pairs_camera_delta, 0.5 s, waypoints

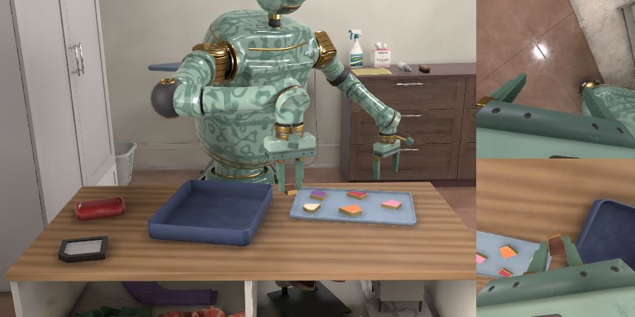R 123 64 1303, 4 95 31, -97 11 -22, 32. L 560 52 2088, 4 95 29, -74 23 -63, 110. Camera 1216, -3 -95 -30

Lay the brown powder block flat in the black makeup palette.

R: position x=-190 y=+19 z=-38 rotation rx=-0.9 ry=-26.0 rz=-7.8 grip=-3 | L: position x=+0 y=+0 z=+0 rotation rx=+0.1 ry=+0.0 rz=+0.0
